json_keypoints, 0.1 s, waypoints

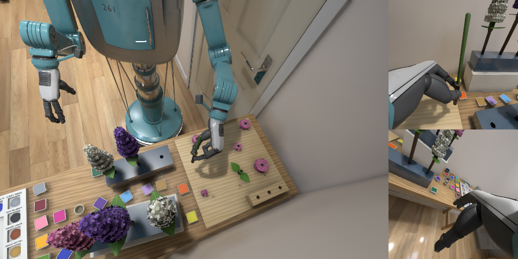R 416 -162 171, 0 0 -100, 100 0 0, 96, tips 15 -12 123, 21 106 124, 4 106 125. L 546 299 166, 39 -58 -71, -83 -55 0, 0, tips 16 -36 124, 17 -57 126, 6 -45 64. Base. Camera 751 249 761, -45 6 -89, -7 99 10
{"right": {"points": [416.4, -162.4, 291.3, 358.3, -162.4, 171.3, 474.3, -162.4, 171.3], "thumb": [15.0, -12.0, 123.1], "index": [21.2, 105.6, 124.3], "middle": [4.0, 106.3, 125.3]}, "left": {"points": [499.2, 368.7, 251.3, 537.4, 293.1, 165.7, 554.1, 304.2, 165.7], "thumb": [15.6, -35.6, 124.1], "index": [17.3, -56.5, 125.8], "middle": [6.3, -44.7, 63.7]}, "base": [0.0, 0.0, 0.000]}

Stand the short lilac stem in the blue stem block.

{"right": {"points": [416.2, -162.2, 291.2, 358.1, -162.2, 171.2, 474.1, -162.2, 171.2]}, "left": {"points": [505.7, 308.8, 252.8, 526.0, 226.3, 167.4, 544.7, 233.3, 167.4], "thumb": [17.4, -51.9, 118.5], "index": [18.9, -41.1, 119.5], "middle": [6.3, -44.7, 63.6]}, "base": [-0.1, 0.0, 0.000]}
